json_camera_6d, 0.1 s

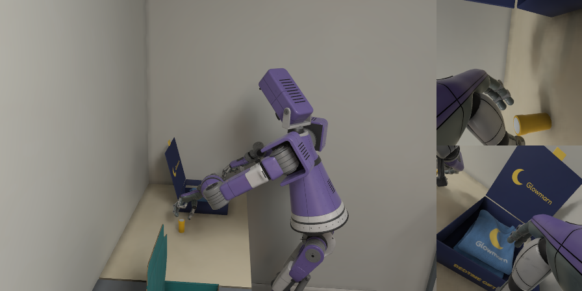R 86 188 2105, -17 93 34, -98 -18 2, 89, tips 15 -4 125, 24 99 126, 6 101 126, -10 40 66. L -171 341 1850, -29 88 -38, 93 16 -34, 52, tips 15 -13 124, 23 -80 125, 6 -81 125, -10 -41 66. Base. Camera 1008, 4 -95 -32
{"right": {"position": [0.086, 0.188, 2.105], "rotation": [-0.079, 0.330, -0.941, -0.983, -0.183, 0.019], "gripper": 0.089, "thumb": [0.015, -0.004, 0.125], "index": [0.024, 0.099, 0.126], "middle": [0.006, 0.101, 0.126], "ring": [-0.010, 0.040, 0.066]}, "left": {"position": [-0.171, 0.341, 1.850], "rotation": [0.240, 0.453, 0.858, 0.926, 0.156, -0.342], "gripper": 0.052, "thumb": [0.015, -0.013, 0.124], "index": [0.023, -0.080, 0.125], "middle": [0.006, -0.081, 0.125], "ring": [-0.010, -0.041, 0.066]}, "base": [0.000, 0.000, 0.000]}

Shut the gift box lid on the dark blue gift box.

{"right": {"position": [0.080, 0.186, 2.102], "rotation": [-0.071, 0.334, -0.940, -0.985, -0.172, 0.013], "gripper": 0.088, "thumb": [0.015, -0.003, 0.125], "index": [0.024, 0.098, 0.126], "middle": [0.007, 0.100, 0.126], "ring": [-0.010, 0.040, 0.066]}, "left": {"position": [-0.170, 0.329, 1.848], "rotation": [0.240, 0.454, 0.858, 0.927, 0.156, -0.341], "gripper": 0.054, "thumb": [0.015, -0.013, 0.124], "index": [0.023, -0.081, 0.125], "middle": [0.006, -0.080, 0.125], "ring": [-0.010, -0.041, 0.065]}, "base": [0.000, 0.000, 0.000]}
